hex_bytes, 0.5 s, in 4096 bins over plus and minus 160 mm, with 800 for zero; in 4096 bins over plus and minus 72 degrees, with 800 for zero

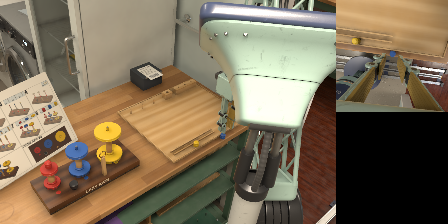R 275 934 1120, -2 100 -1, 77 2 64, 36. Base. Camera 1012, 2 62 79, 100 -4 0

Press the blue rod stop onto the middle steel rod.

80280E894800800800CB9800800800
